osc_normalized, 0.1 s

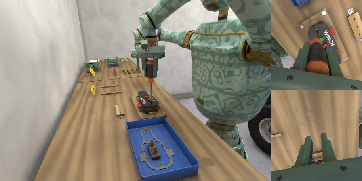R 395 -318 148, -1 0 -100, -100 -1 1, 18. L 433 31 197, 0 0 -100, 73 -68 0, 29. Base. Camera 619 662 375, -17 -92 -35, -98 20 -5

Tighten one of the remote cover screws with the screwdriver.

[0.000, 0.000, 0.000, 0.000, 0.000, 0.000, 0.67, 0.000, -0.002, -0.002, 0.002, 0.003, -0.186, 1.00, 0.000, 0.000, 0.000]
